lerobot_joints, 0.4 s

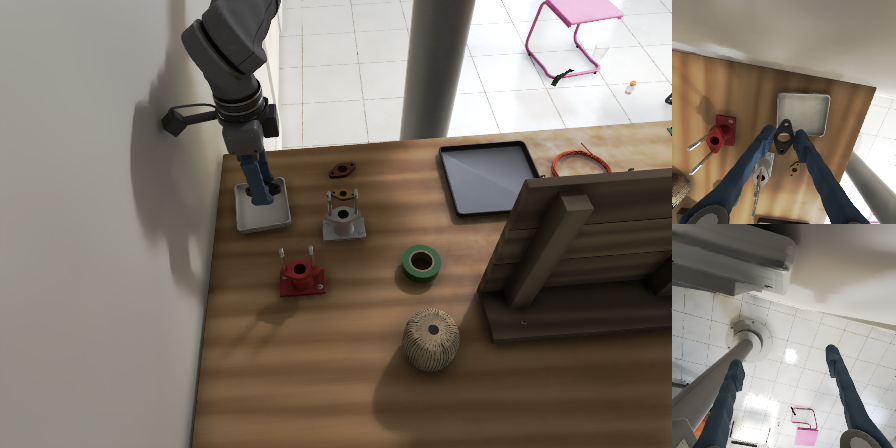R joints 95 -16 63 131 14 138 8, 268 -454 326, 0 0 -100, 0 -100 0, 124. L joints 86 -23 94 72 61 101 75, 624 363 100, 0 0 -100, -40 -91 0, 31. Camera 727 859 655, -25 -54 -81, -88 47 -4
{"right_j1.pos": 95.1, "right_j2.pos": -16.0, "right_j3.pos": 62.8, "right_j4.pos": 130.6, "right_j5.pos": 14.4, "right_j6.pos": 137.8, "right_j7.pos": 8.2, "right_grip.pos": 100, "left_j1.pos": 85.7, "left_j2.pos": -22.6, "left_j3.pos": 93.7, "left_j4.pos": 72.4, "left_j5.pos": 60.8, "left_j6.pos": 100.8, "left_j7.pos": 75.0, "left_grip.pos": 25}

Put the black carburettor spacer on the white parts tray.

{"right_j1.pos": 95.1, "right_j2.pos": -16.0, "right_j3.pos": 62.8, "right_j4.pos": 130.6, "right_j5.pos": 14.4, "right_j6.pos": 137.8, "right_j7.pos": 8.2, "right_grip.pos": 100, "left_j1.pos": 93.7, "left_j2.pos": -23.6, "left_j3.pos": 115.2, "left_j4.pos": 72.7, "left_j5.pos": 55.7, "left_j6.pos": 81.6, "left_j7.pos": 86.4, "left_grip.pos": 17}
